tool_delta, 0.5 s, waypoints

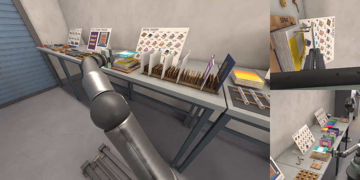R -120 156 667, 57 0 82, 0 -100 0, 3. Base. Head -9 34. Camera 255, 0 56 83, 100 0 0

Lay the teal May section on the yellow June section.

R500491500500499500497 B500500500
